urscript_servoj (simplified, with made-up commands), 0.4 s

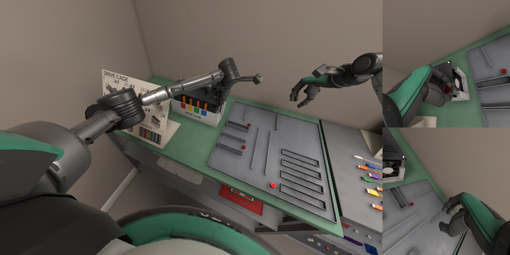R joints 51 38 -28 83 49 -79 3, 609 -275 236, 0 -1 -100, 96 27 -1, 28, tips 15 25 124, 24 68 125, 7 68 125, -10 40 66, -21 39 60. L joints 68 17 -69 80 31 -84 65, 593 26 183, 0 1 -100, -99 -17 -1, 13, tips 15 -32 124, 24 -58 125, 7 -61 125, -10 -40 66, -22 -39 59. Torso joints 367. Base. Head 17 49. Camera 86 22 571, 61 19 -77, 28 -96 -1
right: servoj([0.8987, 0.6615, -0.4836, 1.4448, 0.8569, -1.3736, 0.0452])
right: rq_move(182)
right: set_thumb([0.015, 0.025, 0.124])
right: set_index([0.024, 0.068, 0.125])
right: set_middle([0.007, 0.068, 0.125])
right: set_ring([-0.010, 0.040, 0.066])
right: set_little([-0.021, 0.039, 0.060])
left: servoj([1.1900, 0.2893, -1.1963, 1.3890, 0.5398, -1.4673, 1.1428])
left: rq_move(221)
left: set_thumb([0.015, -0.032, 0.124])
left: set_index([0.024, -0.058, 0.125])
left: set_middle([0.007, -0.061, 0.125])
left: set_ring([-0.010, -0.040, 0.066])
left: set_little([-0.022, -0.039, 0.059])
set_torso([0.367])
set_base([0.000, 0.000, 0.0000])
set_head([0.2882, 0.8494])

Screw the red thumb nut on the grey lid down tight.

right: set_index([0.024, 0.067, 0.125])
right: set_middle([0.007, 0.068, 0.126])
right: set_little([-0.021, 0.039, 0.059])
left: servoj([1.1892, 0.2893, -1.1965, 1.3903, 0.5400, -1.4682, 1.1435])
left: rq_move(247)
left: set_thumb([0.016, -0.041, 0.121])
left: set_index([0.023, -0.052, 0.124])
left: set_middle([0.006, -0.055, 0.123])
left: set_ring([-0.010, -0.040, 0.065])
left: set_little([-0.021, -0.039, 0.058])
set_base([0.000, 0.000, 0.0004])
set_head([0.2874, 0.8468])
